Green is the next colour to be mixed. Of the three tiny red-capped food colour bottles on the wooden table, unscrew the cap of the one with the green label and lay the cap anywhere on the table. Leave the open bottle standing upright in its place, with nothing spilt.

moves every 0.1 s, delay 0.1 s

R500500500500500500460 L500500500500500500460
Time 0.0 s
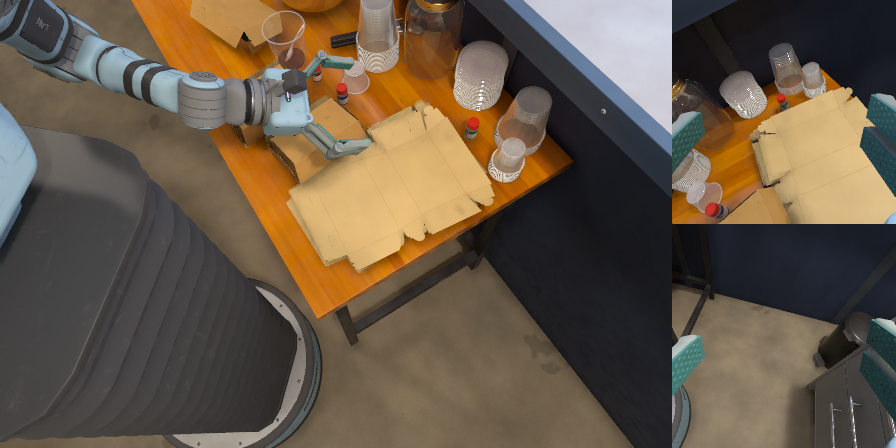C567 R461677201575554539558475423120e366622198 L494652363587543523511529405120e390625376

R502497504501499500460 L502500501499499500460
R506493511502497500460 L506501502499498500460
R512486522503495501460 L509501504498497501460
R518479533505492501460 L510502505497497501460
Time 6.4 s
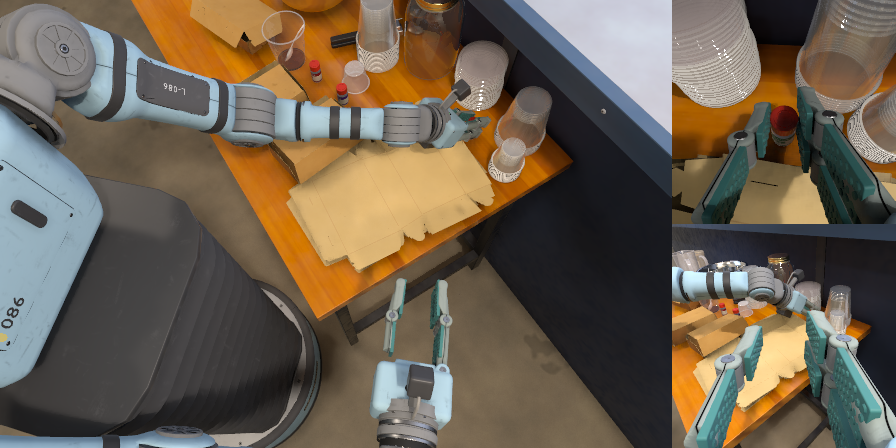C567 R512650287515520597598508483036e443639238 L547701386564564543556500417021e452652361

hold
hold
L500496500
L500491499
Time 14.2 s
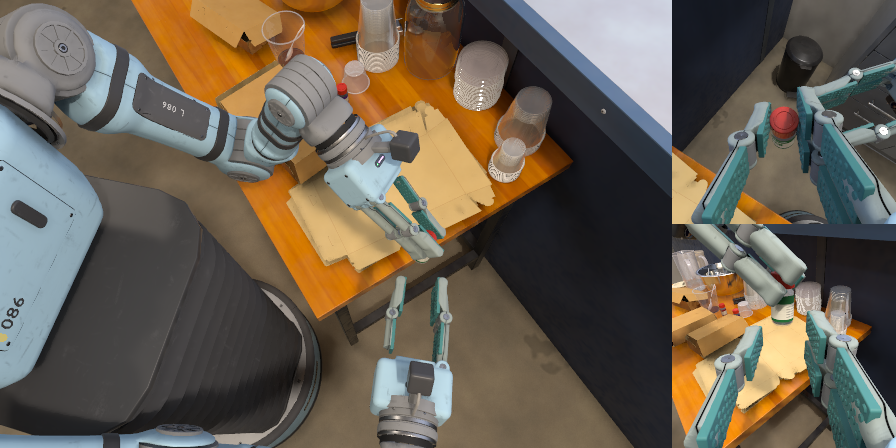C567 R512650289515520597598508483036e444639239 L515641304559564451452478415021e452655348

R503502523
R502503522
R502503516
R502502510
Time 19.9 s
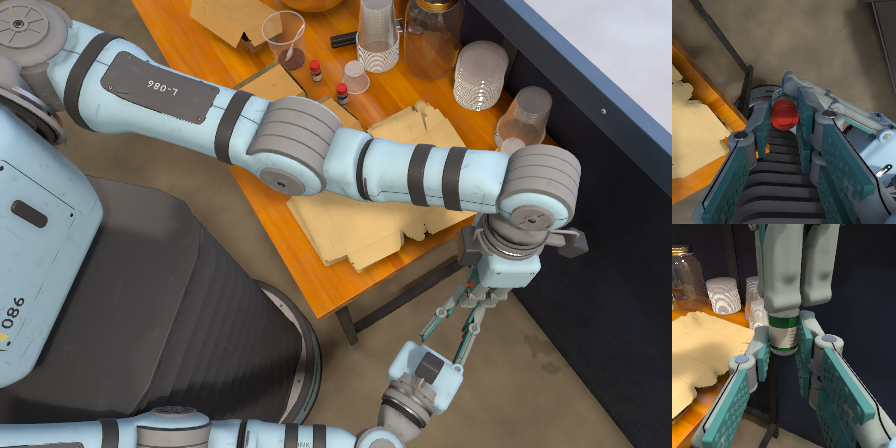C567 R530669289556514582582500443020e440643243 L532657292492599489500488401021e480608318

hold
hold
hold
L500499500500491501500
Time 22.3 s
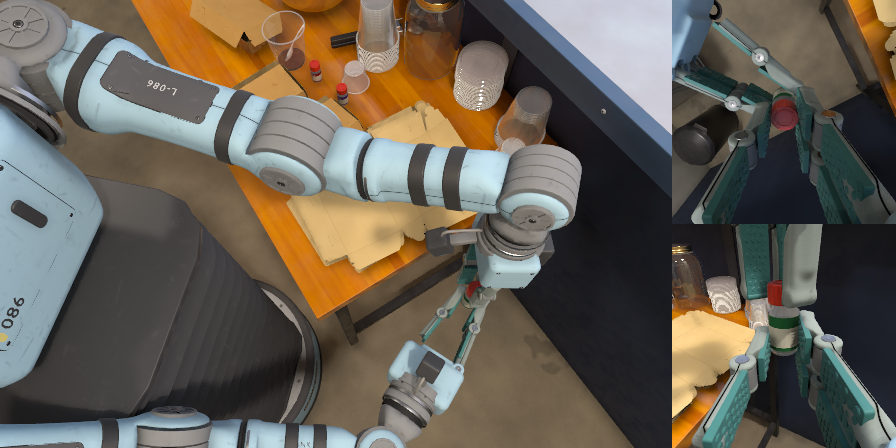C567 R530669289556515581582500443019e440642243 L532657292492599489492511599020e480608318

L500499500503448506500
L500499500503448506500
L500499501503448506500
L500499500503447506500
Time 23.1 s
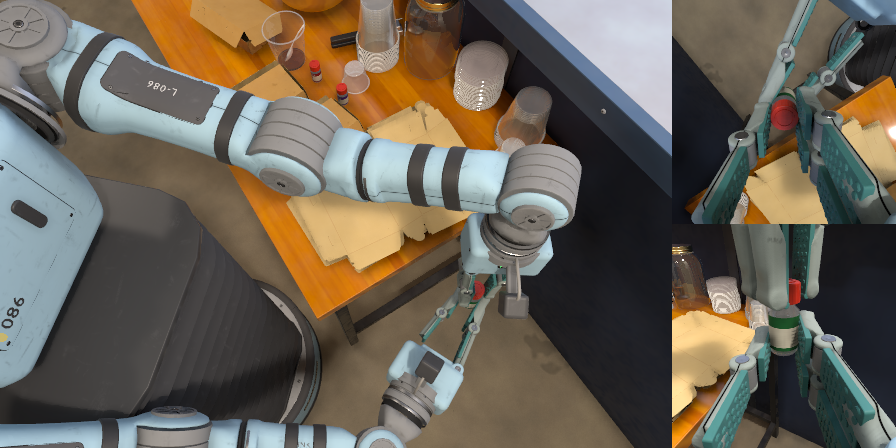C567 R530669289556514582582500443019e440642243 L532657292492599489400492496020e480608318

L500499501503450506500
L500500501503454506500
L500500500503462505514
L500499500502477503511
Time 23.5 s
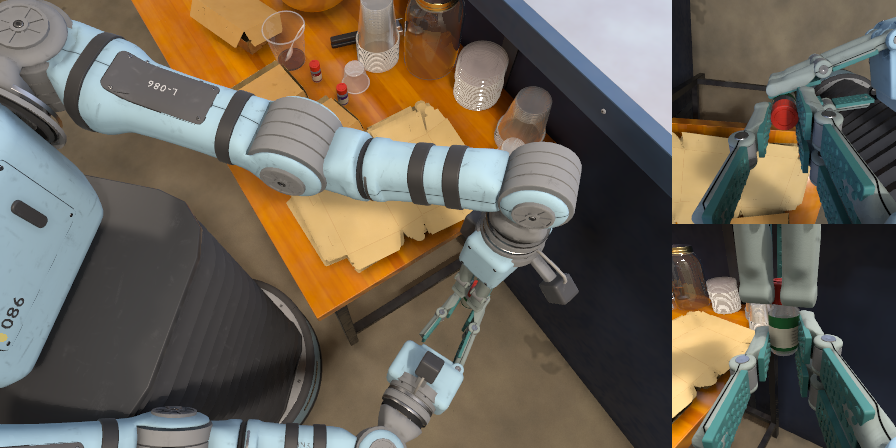C567 R530669289556514582582500443019e440642243 L532656293492599488429486431020e480608318

hold
L500500500
L500500500500503499500
L500500500499515498500
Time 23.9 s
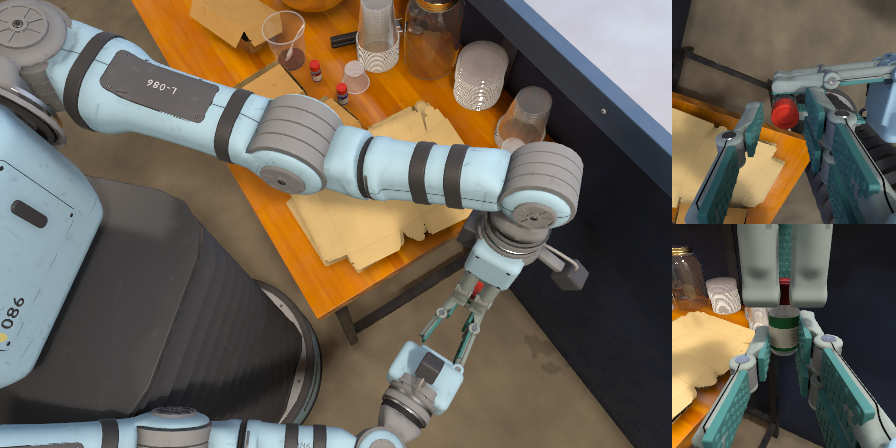C567 R530669289556514582582500443019e440642243 L532656292492599488444486418035e480607318

L500500500498529496500
L500500500497540495500
L500500500496548494500
L500499500496549494500
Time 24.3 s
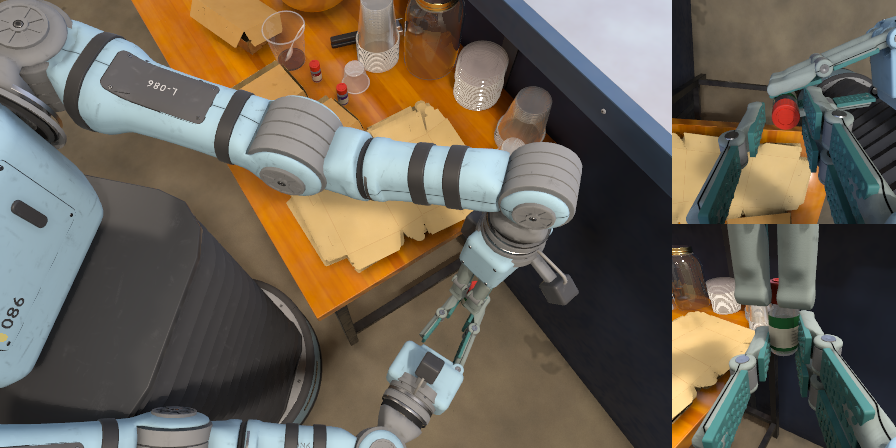C567 R530669289556514582582500443019e440642243 L532656293492599488417487445031e480608318

L499500500497550494500
L499500500497551494500
L499500499496551494500
L500499500496550494500
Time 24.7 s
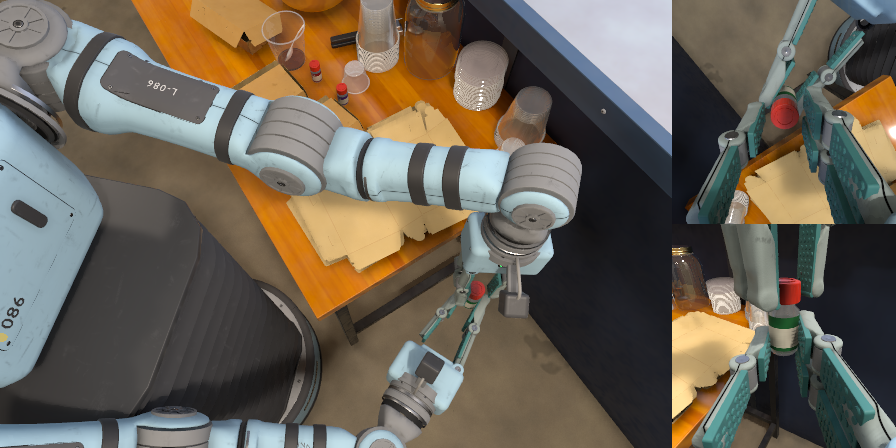C567 R530669289556514582582500443019e440642243 L532656293492599489401494515031e480608318

L500499500496550494500
L500499500496550494500
L499500500496551494500
L499500500496551493500
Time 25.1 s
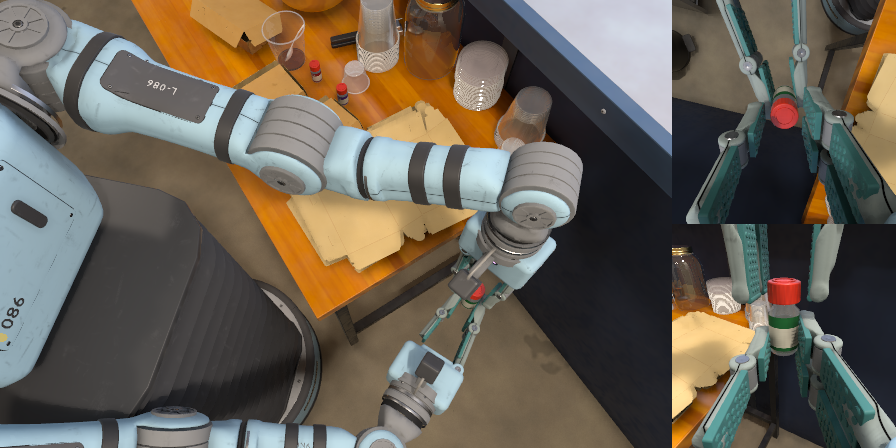C567 R530669289556514582582500443019e440642243 L532656292492599488437504578031e480607318

L500500500496550494500
L500500500497551494500
L499500500497550494500
L499500500497544494500
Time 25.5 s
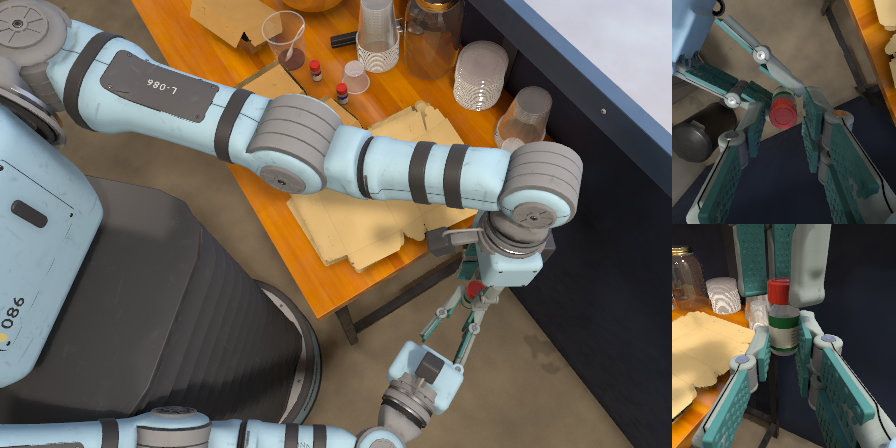C567 R530669289556514582582500443019e440642243 L532656292492599488508512599031e480607318

L500500500497537495500
L500500500498521498500
hold
L500499500500501500500
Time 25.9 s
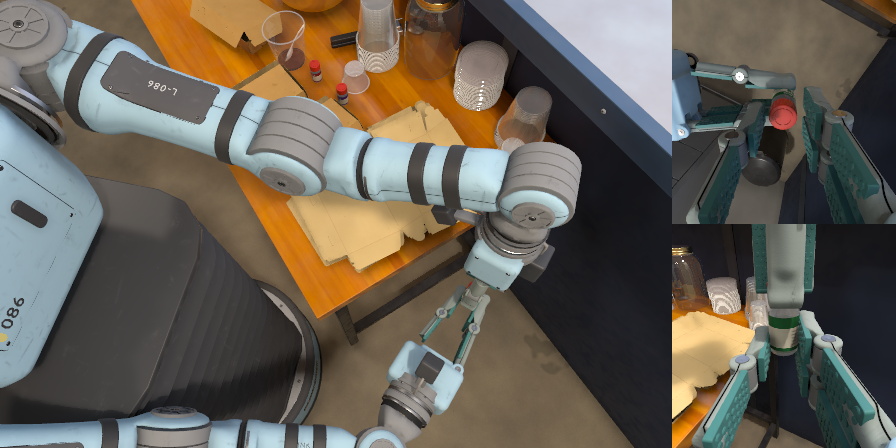C567 R530669289556514582582500443019e440642243 L532657292492599488556514581031e480608318

L499499500500500500469
hold
hold
L500500500
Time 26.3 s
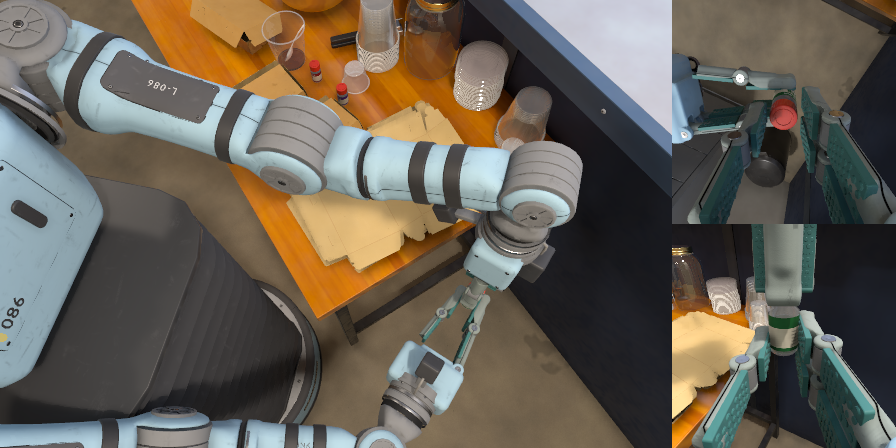C567 R530669289556514582582500443019e440642243 L532656292492599488557515581022e480608318

hold
hold
L500500500501498500500
L500500500501487501500
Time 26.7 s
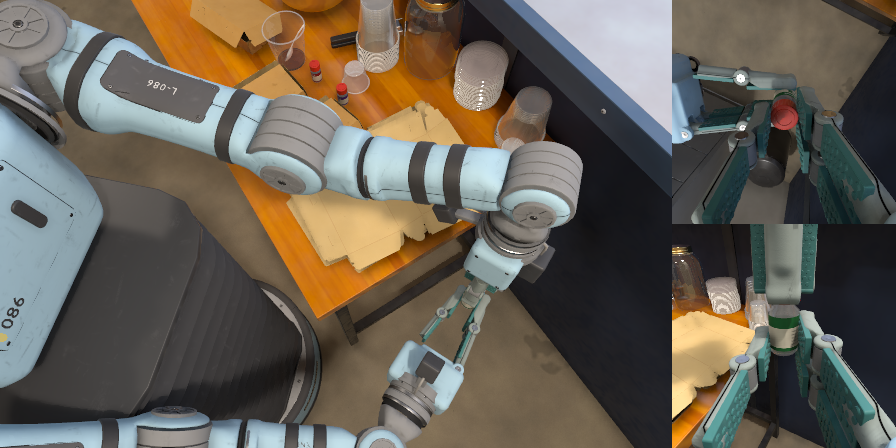C567 R530669289556514581582500443019e440642243 L532656292492599488557515581020e480608318

L500500500502474503500
L500500500503464504500
L500500500503459505500
L500500500503456505500
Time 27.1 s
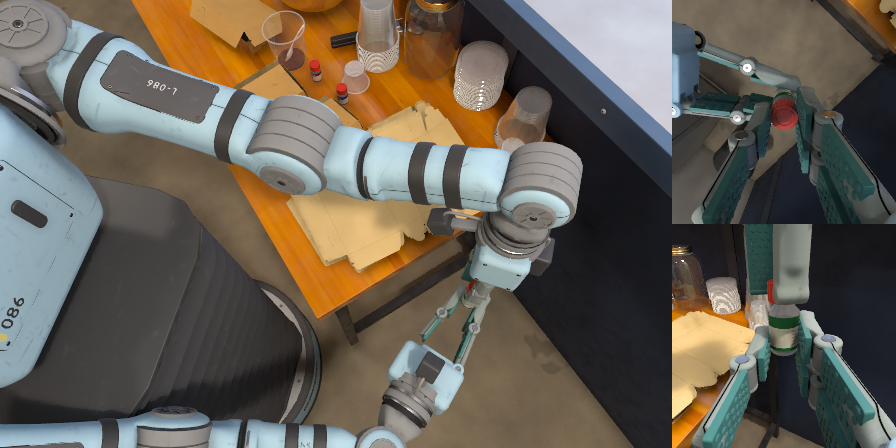C567 R530669289556514582582500443019e440642243 L532656292492599488527513595020e480608318

L500500501504456505500
L500500500504454506500
L500500500503456506500
L500500500503461505500
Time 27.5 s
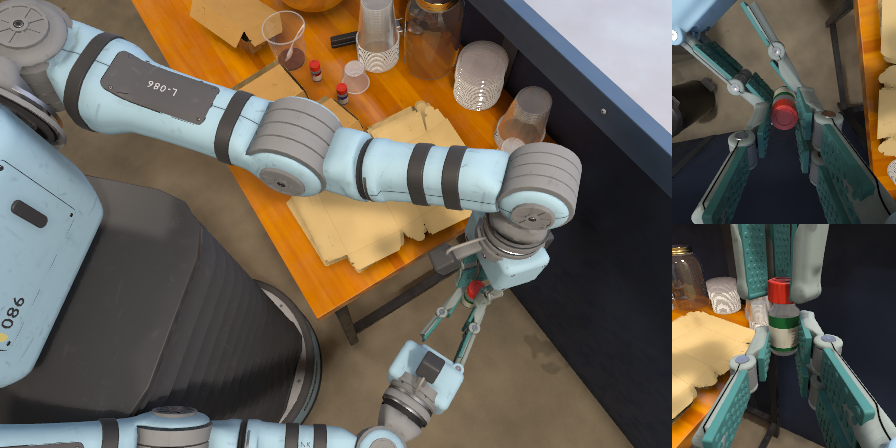C567 R530669289556514582582500443019e440642243 L532656292492599488462508592020e480608318

L500499500502468503500
L500497501501480502500
L500495501
hold
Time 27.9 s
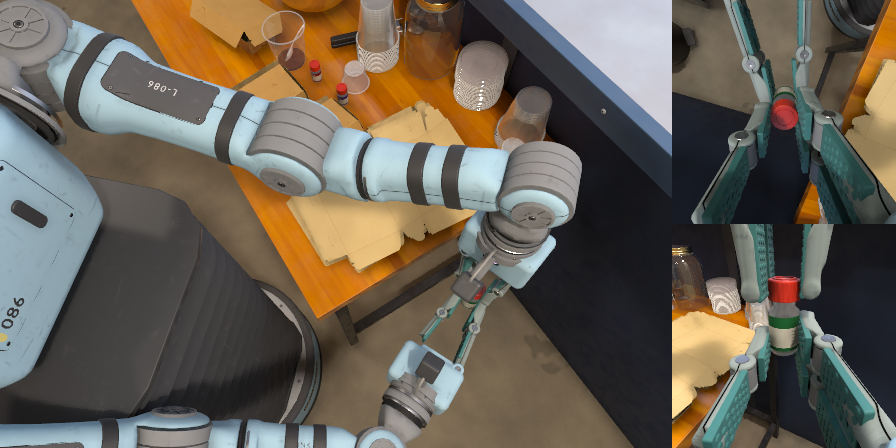C567 R530669289556514582582500443019e440642243 L532656292493599488425502566020e480608318

L500498500
hold
hold
L500497500
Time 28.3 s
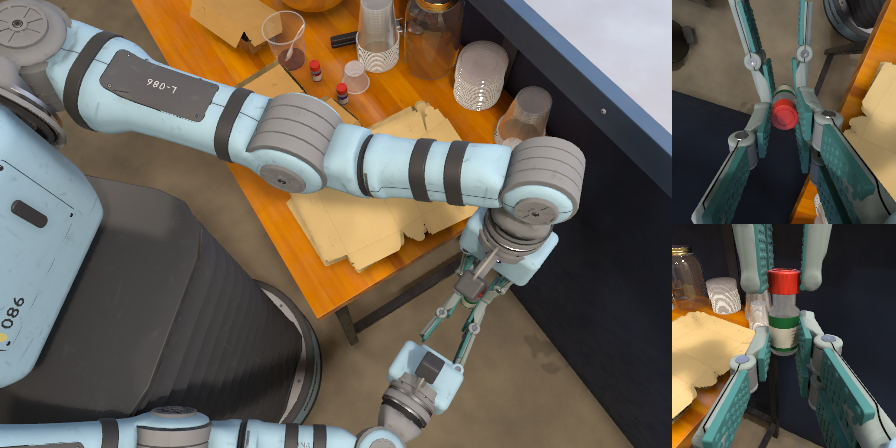C567 R530669289556514582582500443019e440642243 L532655293492599488425502566020e480607318

L501495502
L506492505500500498500
L512491510500501495500
L522493519499501491500
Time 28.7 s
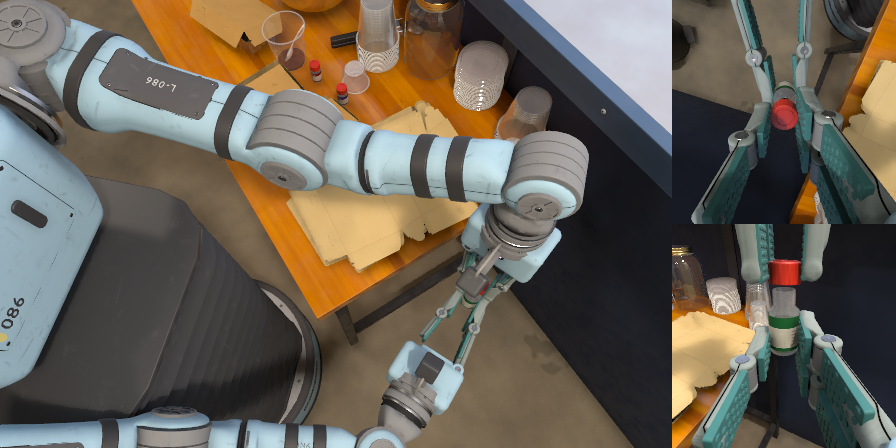C567 R530669289556514582582500443019e440642243 L533653293493599488425503566020e480605319

L529499528498502488500
L523505537499502488500
L512510543501502489500
L498515547503502491500
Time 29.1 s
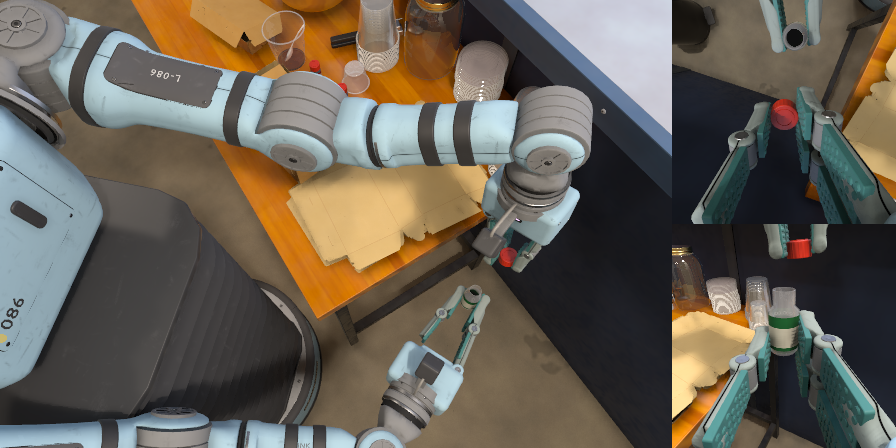C567 R530669289556514582582500443019e440642243 L543652304507599485428515567020e482608325

L488518551504502494500
L483520552504501496500
L483520551504501497500
L482520550504502498500
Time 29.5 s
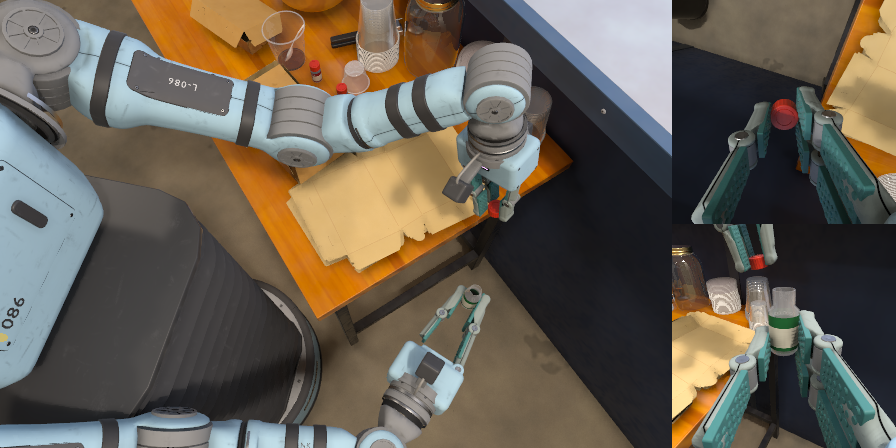C567 R530669289556514582582500443019e440642243 L541658325518598489431521570020e476628339

L481520550504502500500
L480520550503502504500
L478520549502502508500
L476520549502503510500
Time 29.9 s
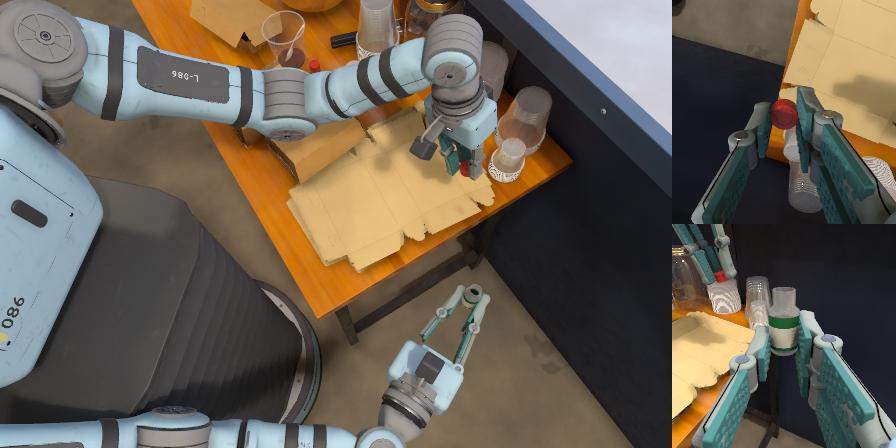C567 R530669289556514582582500443019e440642243 L534666346519598493434518572020e469637355

L476519548502502511500
L476518548502502510500
L477518546502502509500
L475519545502502507500
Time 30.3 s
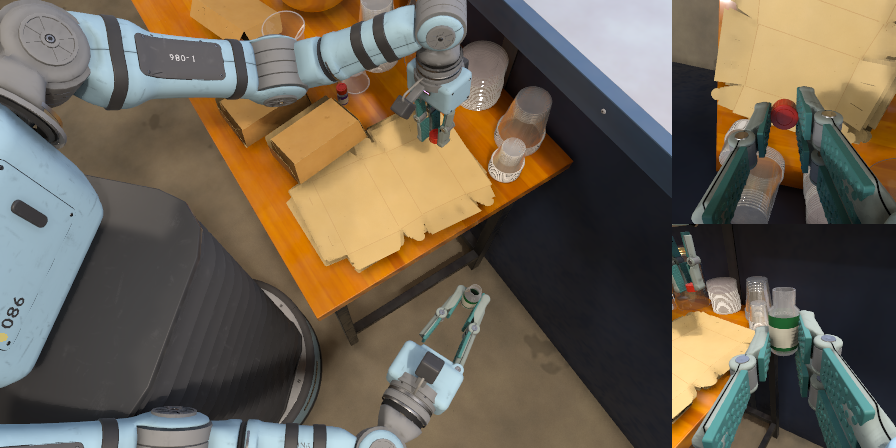C567 R530669289556514582582500443019e440642243 L525675366505600494434508575020e465636370

L474518545502502504500
L473518544502503501500
L472518544502503500500
L472518543502502499500
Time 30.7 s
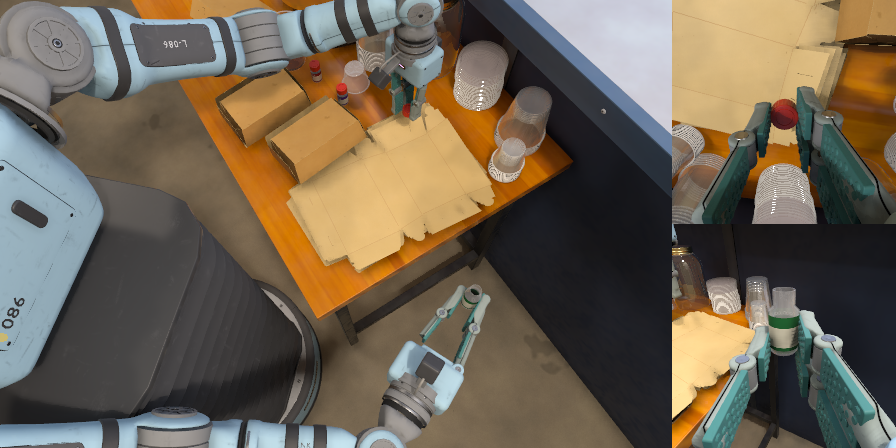C567 R530669289556514582582500443019e440642243 L514683386498600496437502577020e456635382

L473519542502502499500
L477523535502502499500
L483527527502502499500
L490533516502502499500
